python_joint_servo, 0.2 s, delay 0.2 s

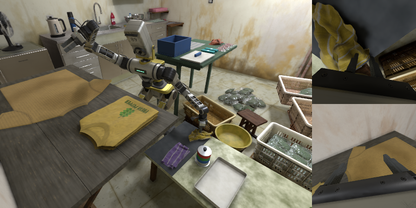R joints 130 33 -77 87 60 -106 -120, 515 -226 750, 81 -35 -46, -39 -92 1, 110. L joints -45 0 64 101 40 -80 51, -44 497 19, 0 0 -100, -91 -42 0, 33. Torso joints 116. Base. Camera 1018 773 1003, -68 -47 -56, -56 83 -2
right.servo_j([2.273, 0.573, -1.350, 1.510, 1.047, -1.857, -2.087])
right.gripper.move(0.110)
left.servo_j([-0.790, -0.005, 1.117, 1.758, 0.704, -1.392, 0.892])
left.gripper.move(0.033)
torso.move(0.116)
base.move(0.000, 0.000, 0.000)

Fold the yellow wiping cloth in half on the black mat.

right.servo_j([2.273, 0.571, -1.350, 1.509, 1.047, -1.857, -2.087])
left.servo_j([-0.790, -0.009, 1.116, 1.750, 0.703, -1.381, 0.883])
left.gripper.move(0.015)
